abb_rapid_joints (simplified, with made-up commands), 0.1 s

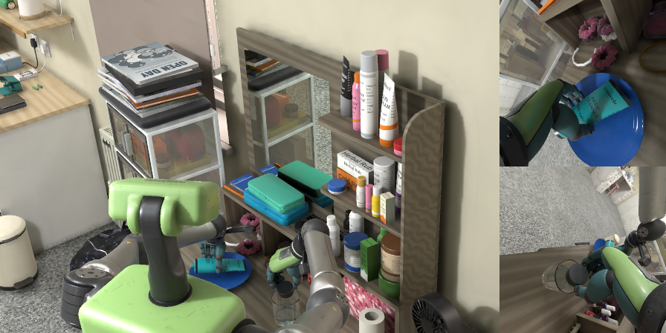R joints 65 -9 -53 34 74 -72 -85, 640 114 126, 21 1 -98, -33 94 -6, 29, tips 13 26 124, 21 74 125, 4 66 125, -12 64 122, -28 66 109. L joints 68 26 -84 31 50 -53 55, 730 413 46, -12 4 -99, -80 -60 7, 47, tips 15 -14 124, 20 -76 126, 4 -75 125, -13 -74 121, -27 -71 109. Camera -753 -748 1413, 73 49 -48, 52 -85 -9
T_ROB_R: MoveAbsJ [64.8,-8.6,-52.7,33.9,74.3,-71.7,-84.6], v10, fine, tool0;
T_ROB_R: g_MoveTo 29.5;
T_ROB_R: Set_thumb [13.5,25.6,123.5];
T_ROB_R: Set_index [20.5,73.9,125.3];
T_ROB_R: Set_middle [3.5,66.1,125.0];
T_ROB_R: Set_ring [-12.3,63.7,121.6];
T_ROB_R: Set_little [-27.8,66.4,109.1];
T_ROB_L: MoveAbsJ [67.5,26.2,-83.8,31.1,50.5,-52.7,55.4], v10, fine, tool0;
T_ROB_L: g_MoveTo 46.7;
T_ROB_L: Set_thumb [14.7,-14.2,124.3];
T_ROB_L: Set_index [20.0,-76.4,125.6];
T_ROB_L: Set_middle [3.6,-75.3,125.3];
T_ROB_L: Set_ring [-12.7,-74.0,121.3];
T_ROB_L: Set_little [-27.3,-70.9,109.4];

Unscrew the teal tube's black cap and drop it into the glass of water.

T_ROB_R: MoveAbsJ [65.0,-9.6,-52.5,31.8,74.3,-71.0,-85.8], v100, fine, tool0;
T_ROB_R: g_MoveTo 14.8;
T_ROB_R: Set_thumb [17.0,46.6,117.5];
T_ROB_R: Set_index [19.9,52.2,119.3];
T_ROB_R: Set_middle [3.7,66.2,124.5];
T_ROB_R: Set_ring [-12.3,63.7,121.7];
T_ROB_R: Set_little [-27.8,66.8,109.1];
T_ROB_L: MoveAbsJ [67.3,25.6,-83.7,30.0,50.5,-52.2,55.1], v50, fine, tool0;
T_ROB_L: g_MoveTo 31.4;
T_ROB_L: Set_thumb [17.1,-56.1,111.3];
T_ROB_L: Set_index [20.5,-53.1,119.7];
T_ROB_L: Set_middle [4.0,-63.3,121.2];
T_ROB_L: Set_ring [-12.2,-69.1,120.4];
T_ROB_L: Set_little [-27.3,-70.8,109.4];
